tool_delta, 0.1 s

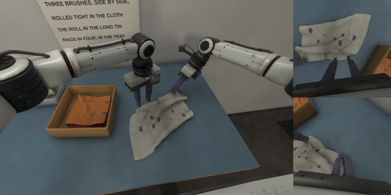R 141 494 468, -38 93 0, 58 24 78, 10. L -14 456 362, 0 100 -1, -81 -1 -59, 40. Base. Head -10 50. Camera 519, 0 77 64, 100 0 0

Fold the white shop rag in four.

R500500500500500500498 L500500500501499500500 B500500500 E499500
